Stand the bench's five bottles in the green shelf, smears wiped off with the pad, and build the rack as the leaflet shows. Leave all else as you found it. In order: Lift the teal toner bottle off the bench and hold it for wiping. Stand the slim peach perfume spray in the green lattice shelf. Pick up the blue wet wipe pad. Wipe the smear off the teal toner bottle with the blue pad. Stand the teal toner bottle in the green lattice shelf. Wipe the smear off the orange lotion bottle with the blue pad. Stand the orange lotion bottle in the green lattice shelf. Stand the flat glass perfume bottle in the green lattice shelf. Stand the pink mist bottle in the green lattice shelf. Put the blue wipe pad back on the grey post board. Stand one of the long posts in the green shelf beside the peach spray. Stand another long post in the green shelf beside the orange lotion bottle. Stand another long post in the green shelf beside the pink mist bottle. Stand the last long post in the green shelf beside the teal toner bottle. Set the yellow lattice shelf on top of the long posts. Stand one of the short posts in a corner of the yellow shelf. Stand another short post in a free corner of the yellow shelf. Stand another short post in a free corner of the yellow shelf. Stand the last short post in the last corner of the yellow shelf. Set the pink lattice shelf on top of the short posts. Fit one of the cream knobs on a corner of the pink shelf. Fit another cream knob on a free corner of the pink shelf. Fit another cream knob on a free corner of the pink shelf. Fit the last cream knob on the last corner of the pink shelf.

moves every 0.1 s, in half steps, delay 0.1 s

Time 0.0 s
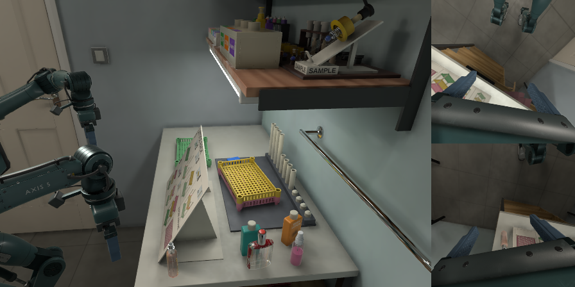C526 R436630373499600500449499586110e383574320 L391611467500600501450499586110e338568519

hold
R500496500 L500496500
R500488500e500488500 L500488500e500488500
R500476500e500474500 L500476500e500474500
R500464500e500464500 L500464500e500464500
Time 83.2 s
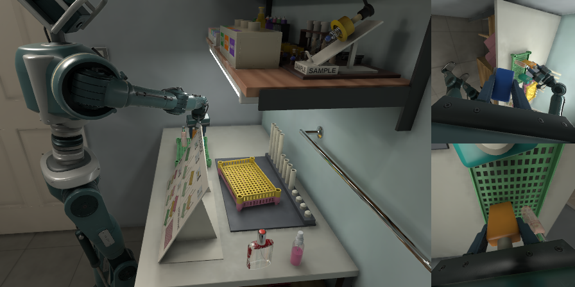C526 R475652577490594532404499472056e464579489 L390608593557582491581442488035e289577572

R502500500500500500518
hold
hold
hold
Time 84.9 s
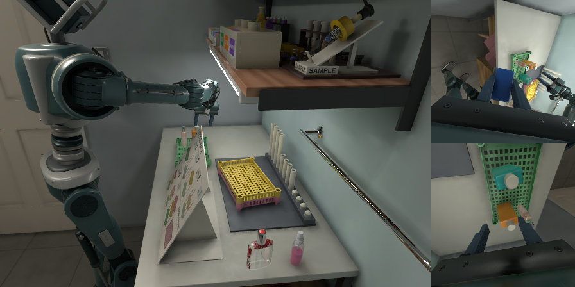C526 R485631563477593529405485473062e479569475 L390608594557582491581442488035e289577572

R558506408488506530500
R552508404486508526500
R544510400486510522500
R539514396484512518497
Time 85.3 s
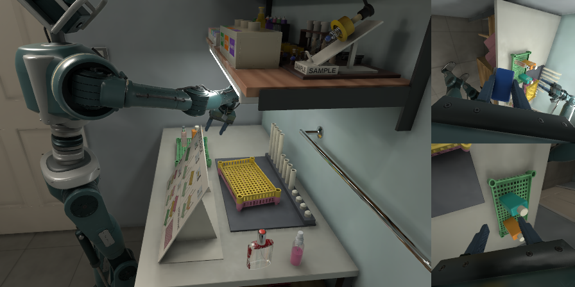C526 R497633543459589522409463480062e483572467 L390608594557582491581442488035e290577572

R531514392484514512500e528502428
R525516392482516508500e524498418
R521516390482518506500e520500412
R517516390482520504500e516498410
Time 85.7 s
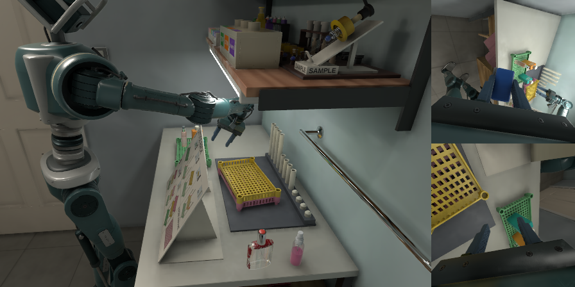C526 R504636517454587515411454497059e489573447 L390608594557582491581442488035e289577572

R517514390480520502500
R519514390480522500500
R521512390482522498500
R525510390482522496500
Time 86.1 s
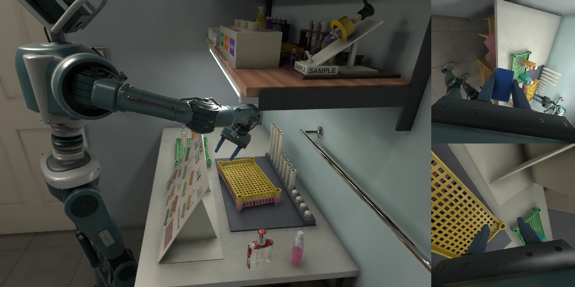C526 R508639497456589511412454515059e491572433 L390608594557582491581442488035e289577572

R529508390480524496500
R531506392480526496500e492480436
R533504392482526496500
R537502394484526496500
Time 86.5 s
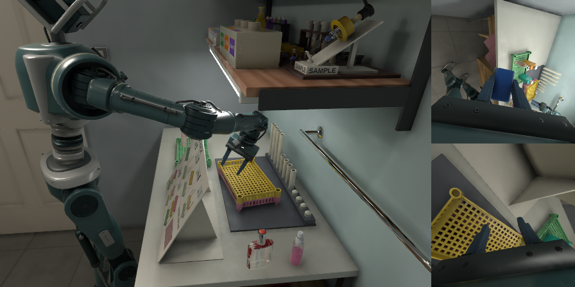C526 R515641471461592506417462540059e489568413 L390608594557582491581442488035e289577572

R539502392482526496500
R539500396482526496500
R541500396484526496500
R543500396484526496500
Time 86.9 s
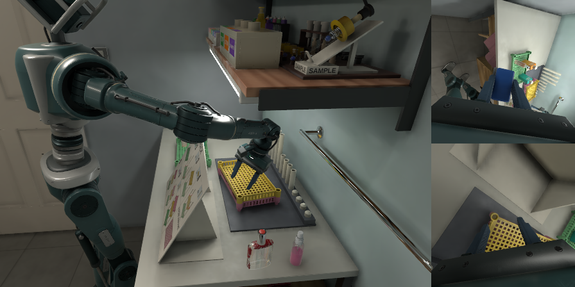C526 R523641451464593502424469558059e486567406 L390608594557582491581442488035e289577572

R545500396484526496500e492488482
R545500396484528496500e500490492
R545498398484528494500
R541496396482528494500
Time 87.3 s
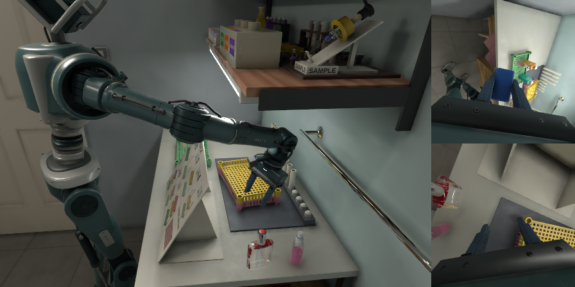C526 R533641429467594499437479575059e485565402 L390608594557582491581442488035e289577572

R533490394482530494500
R523486394484530492500
R504480406486526490500
R488478424488520490500
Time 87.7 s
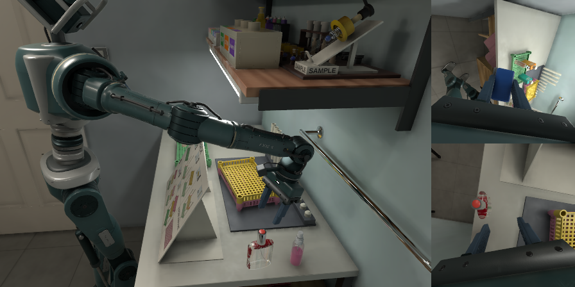C526 R539638404472596494456493590059e483564397 L390608594557582491581442488035e290577572

R486480446492514492500
R490488466494510494500
R496494486
hold
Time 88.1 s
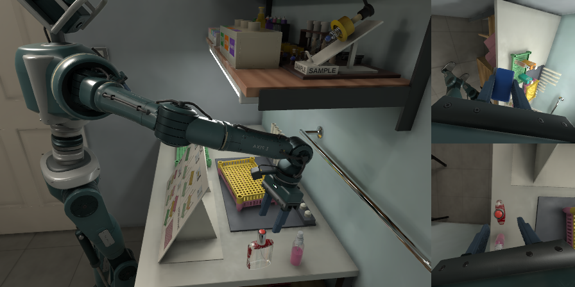C526 R537635396476597491463499593059e479561390 L390608594557582491581442488035e290577572

R500500500
hold
R500502500500502500500
R498506494500510500500
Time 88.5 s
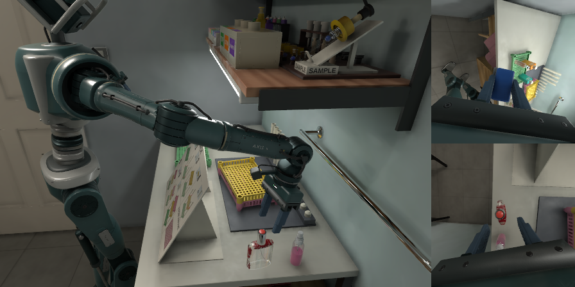C526 R537635396476597491463499593059e478561390 L390608594557582491581442488035e290577572

R494514486500518500500
R490534486500516500500
R488556492
R486566498
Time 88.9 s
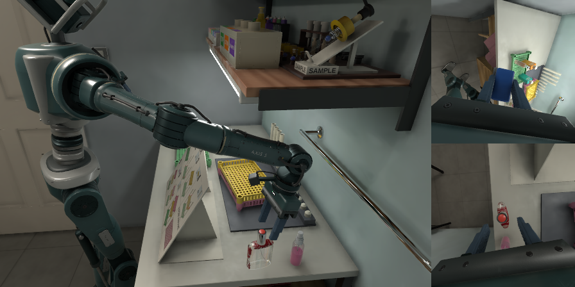C526 R535641394475597494473499596059e478562389 L390608593557582491581442488035e290577572

R488564498
R490554496
R490544498e504512510
R492534498
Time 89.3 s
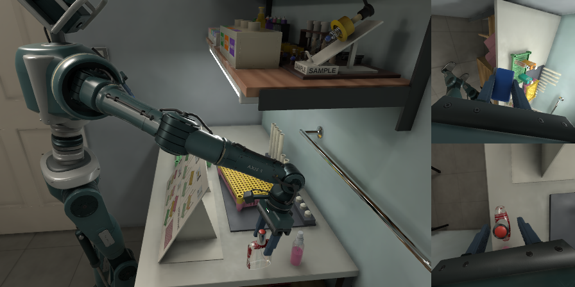C526 R532655393474596494473499596059e479568392 L390608593557582491581442488035e290577572

R496524498
R498516498
R498510500
hold
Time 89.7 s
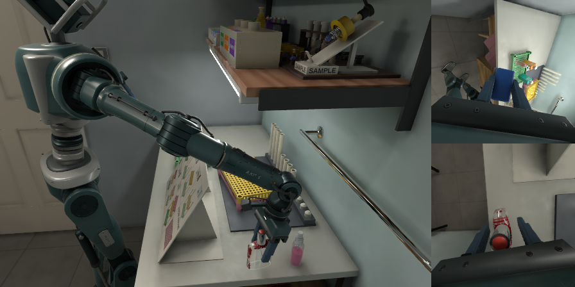C526 R531659393474596494473499596059e479569393 L390608594557582491581442488035e290577572

hold
R500500500500500500495
hold
R500500500500500500495
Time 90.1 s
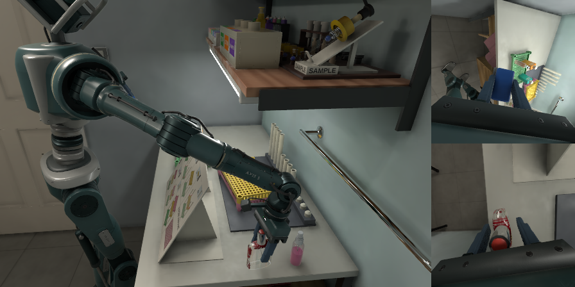C526 R531659393475597494473499596054e479569393 L390608594557582491581442488035e289577572

hold
R500500500500500500495
hold
R500500500500500500495
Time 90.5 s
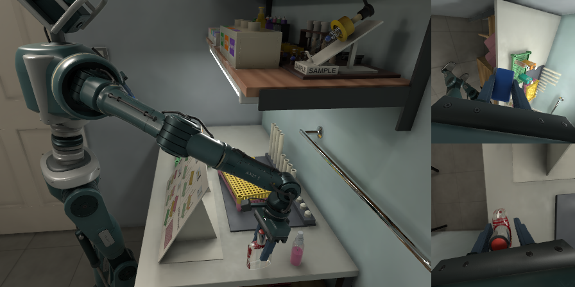C526 R531659393475597494473499596046e479569393 L390608594557582491581442488035e289577572

hold
R500500500500500500495
hold
R500500500500500500495
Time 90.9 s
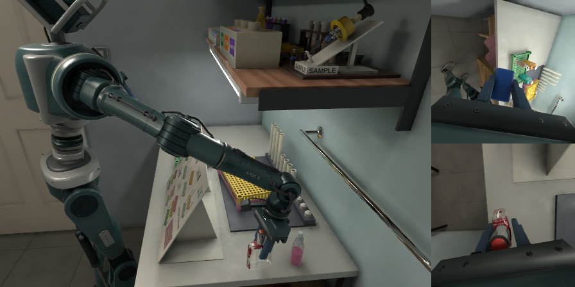C526 R531659393475597494473499596036e479569393 L390608594557582491581442488035e289577572

hold
R500500500500500500495
hold
R500500500500500500495
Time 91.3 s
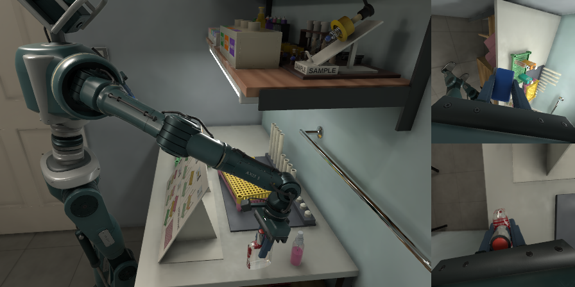C526 R531659393475597494473499596026e479569393 L390608594557582491581442488035e290577572

hold
R500500500500500500495
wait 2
R500492500
R500482500
R500468498
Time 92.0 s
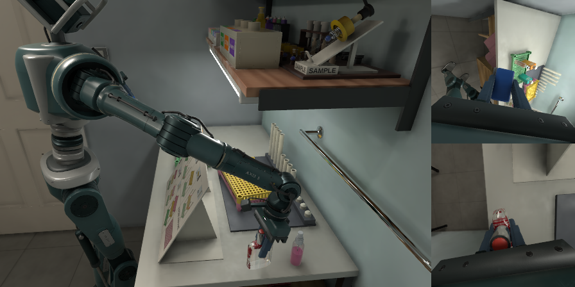C526 R531659393475596494473499596025e479569393 L390608594557582491581442488035e289577572

R502458506500502500500
R516456542500512504500
R530462580500524508500
R530464602498530510500
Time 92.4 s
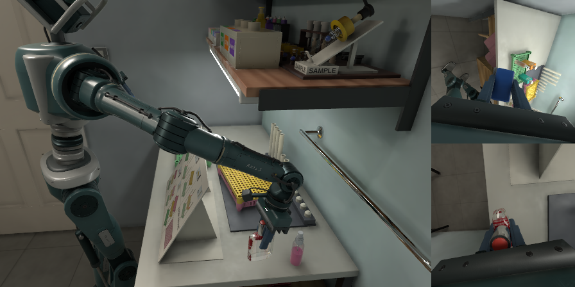C526 R532651396474596495476499597025e479566391 L389608593557582491581442488035e290577572

R515462604496528510500
R499462604498524510500
R483462604498520508500e514484520
R471466604498516508500e508480510
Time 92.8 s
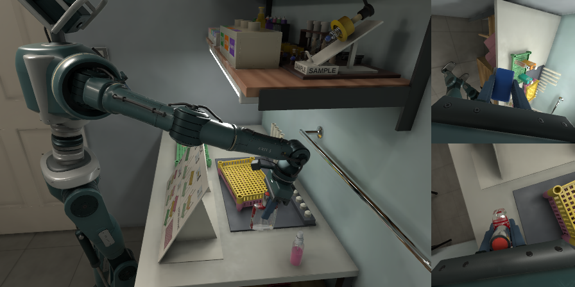C526 R535642421465594499498500600025e485565403 L390608593557582491581442488035e290577572

R462468600498512506500
R456474598500508506500
R454478598
R454482600
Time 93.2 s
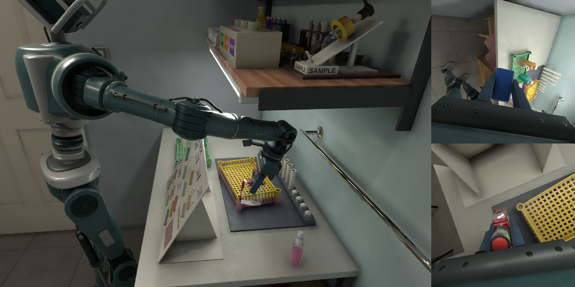C526 R528636439462592500505502600025e486563404 L390608594557582491581442488035e290577572

R455484602
R461490604e516496540
R465494604
R469496606502498498500
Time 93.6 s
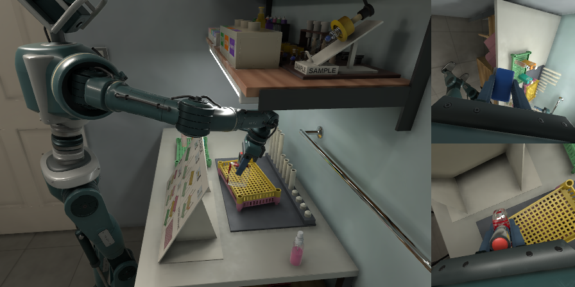C526 R518633461461592500505502600025e488563409 L390608593557582491581442488035e289577572

R473500606502498494500
R477502608500498492500
R479502608500500492500
R483502610502500490500e508502578
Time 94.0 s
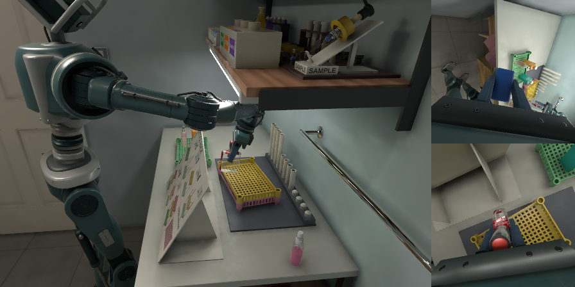C526 R512633483464593500504502600025e491565422 L390608593557582491581442488035e289577572

R483502610502502490500e504500582
R485502610502502486500e498500580
R487502608502504484500e494500584
R489502608502506484500e488500586
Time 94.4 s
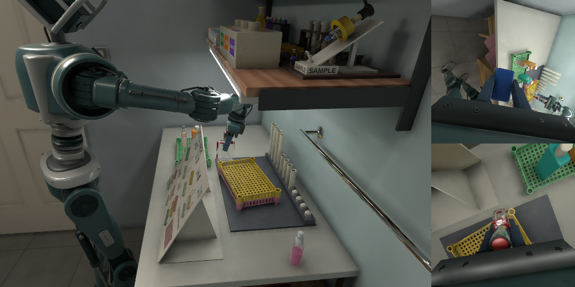C526 R508633507472596501505500600025e492565440 L390608594557582491581442488035e289577572

R489502610504506482500e484500592
R489498610504506480500e476500590
R489494610504506480500e468496594
R483490610504506482500e460494600
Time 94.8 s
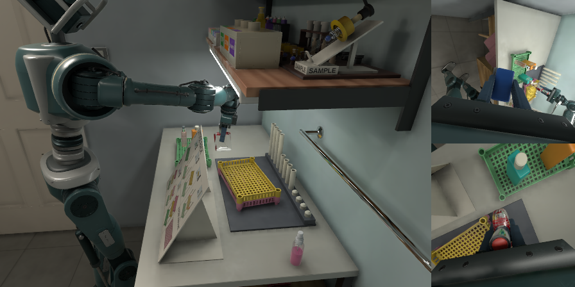C526 R506633533486599504510497599025e486565464 L390608594557582491581442488035e290577572

R477488606504506484500e452494596
R462488596502504488500e446496588
R442494582500498494500e444500576
R418512556498490500500e460510550
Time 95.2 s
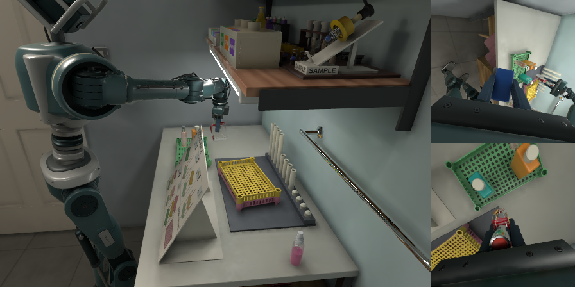C526 R500632553496600506513494599025e477564479 L390608594557582491581442488035e290577572

R404530530496484508500e474518524
R398546509496480516500e484526512
R402550500496478522500
R410550496496480522500
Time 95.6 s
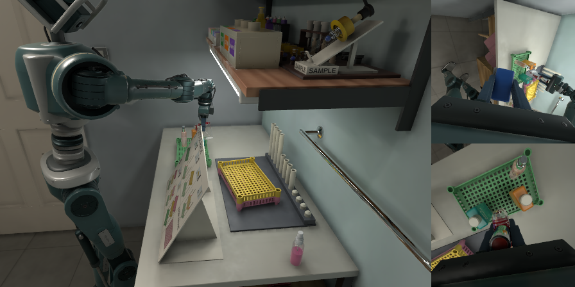C526 R481637561490599503503497600025e470568487 L390608594557582491581442488035e289577572

R426542494496484520500
R446532494498488516500
R466520496498492512500
R484508498
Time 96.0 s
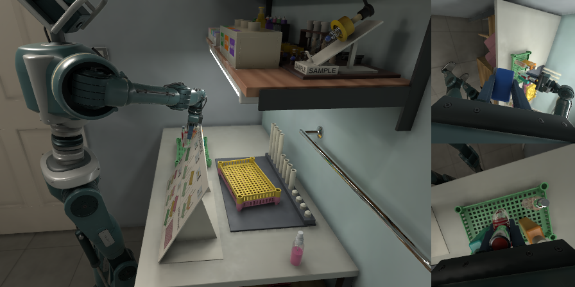C526 R465647560476597498491499600025e467575488 L390608594557582491581442488035e289577572

hold
hold
hold
R502502500
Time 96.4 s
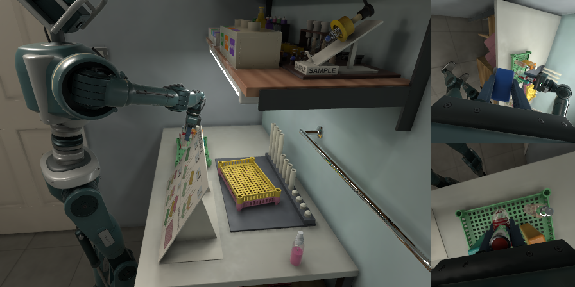C526 R463648559474596497489500599025e466576489 L390608594557582491581442488035e289577572

R500506500
R498510500500498500500
R500512500
R500512500
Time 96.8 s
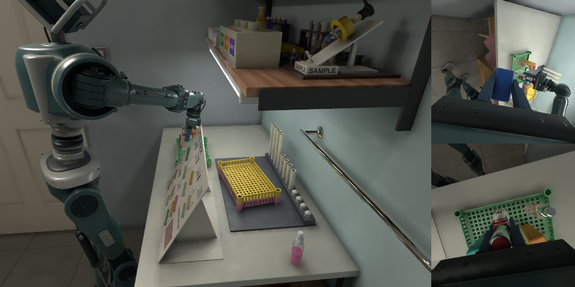C526 R463650559474596497488500599025e464577489 L390608594557582491581442488035e289577572

R500510500
R500510500
R502510500
R502510500
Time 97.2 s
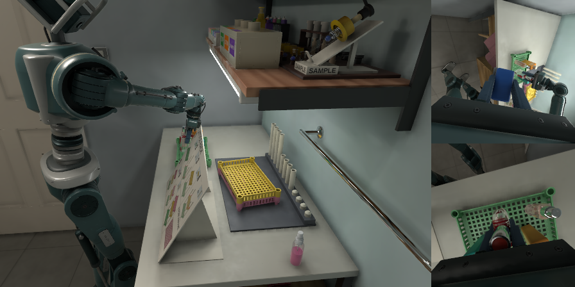C526 R463652559474596497488500599025e463578490 L390608594557582491581442488035e289577572

R500510500
R500512500
R500512500
R500498500
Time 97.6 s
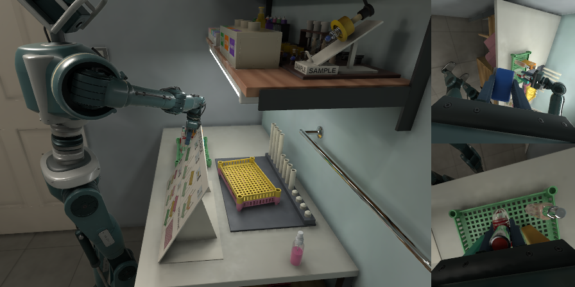C526 R463653560474596497488500599025e462579491 L389608593557582491581442488035e290577572

hold
hold
hold
hold
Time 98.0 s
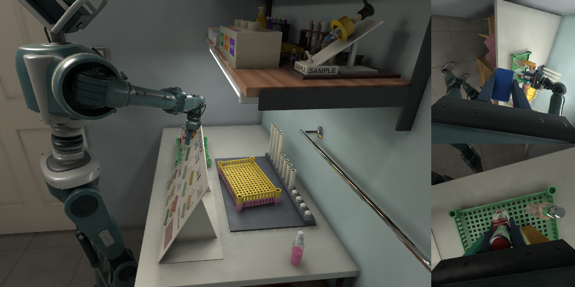C526 R463653560474596497488500599025e462579490 L390608594557582491581442488035e289577572

R500500500
R500500500500500500523
hold
hold
hold
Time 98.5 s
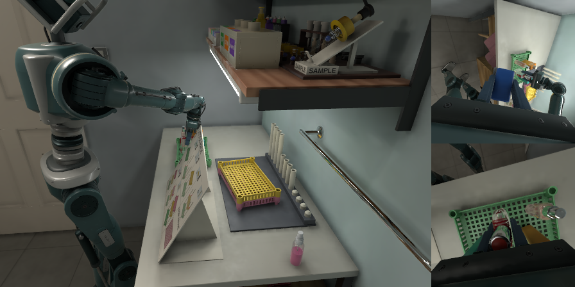C526 R463653560474596497488500599040e462579490 L390608594557582491581442488035e289577572

hold
hold
hold
hold
R502486500
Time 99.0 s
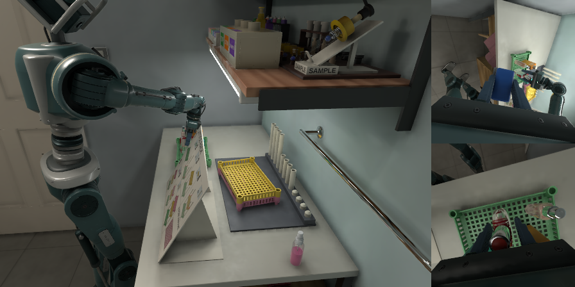C526 R463653560474596497488500599048e462579490 L390608594557582491581442488035e289577572

R506470500
R512448500
R516430502
R520410502
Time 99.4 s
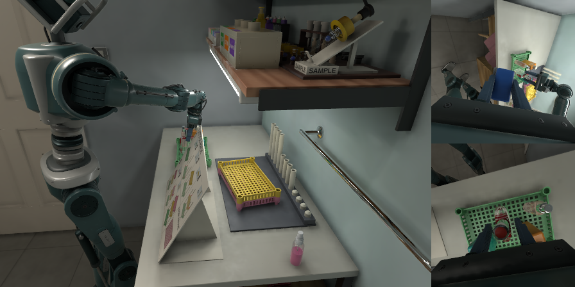C526 R465643560474597497488500599048e467574489 L390608594557582491581442488035e289577572

R518406502502494500500
R512438502510464502500
R504480500520428502500e506488500
R500500500524412502500e502496502
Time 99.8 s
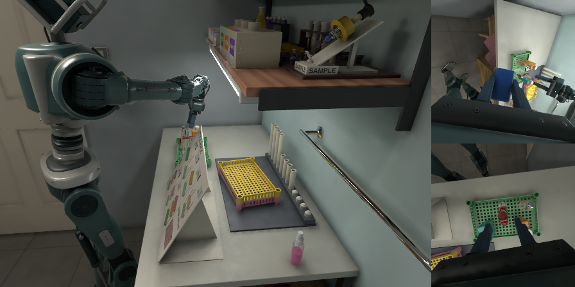C526 R468630560474597498463492592048e470568487 L390608593557582491581442488035e289577572

R500502500524408502500
R500502500524408502500
R504502494522414504517
R530500466512444510500
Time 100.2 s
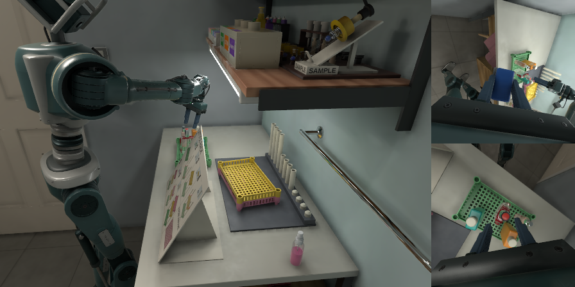C526 R468630560474596498418479554049e470568487 L390608594557582491581442488035e289577572

R558500434502476518500e536502460
R570504416496492520500e540504450
R568508410494494516500e538506448
R562512408494494512500
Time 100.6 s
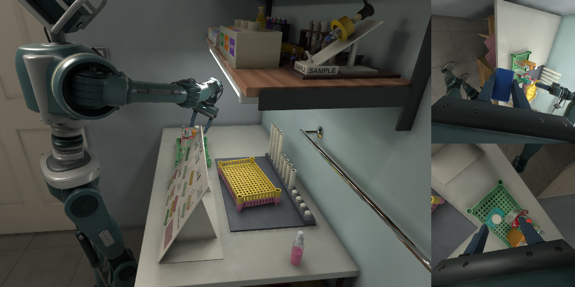C526 R480631546463593493413468537065e476569480 L390608593557582491581442488035e289577572

R558516406494492510500
R556520404494490508500
R552522402494490506500
R548524400494490502500
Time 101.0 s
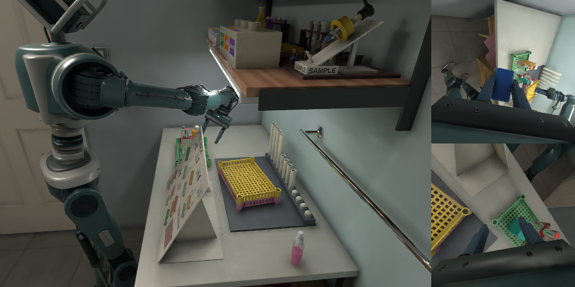C526 R493634526458590487413464533065e483571468 L390608594557582491581442488035e289577572

R547526398496488500500e524502432
R545526398496486498500e520498430
R543524398496486496500e516498426
R541524396496486494500e514498424
